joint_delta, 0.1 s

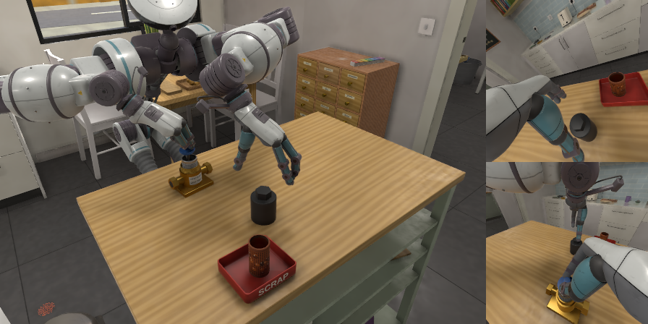R joints 1 96 44 133 93 -48 54, 587 -243 999, -6 50 -87, 99 11 0, 3, tips 23 39 153, 24 69 155, 9 56 79. L joints 145 2 -102 75 75 -87 94, 846 -192 997, -1 0 -100, -93 -36 1, 119, tips 21 14 152, 30 -130 153, 5 -127 155. Torso joints 292. Camera 1337 -715 1463, -63 58 -52, 69 72 -3

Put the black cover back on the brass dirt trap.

R500500500500500500500497t502517495i503483494m500499500 Lt500500500i500500500m500497500
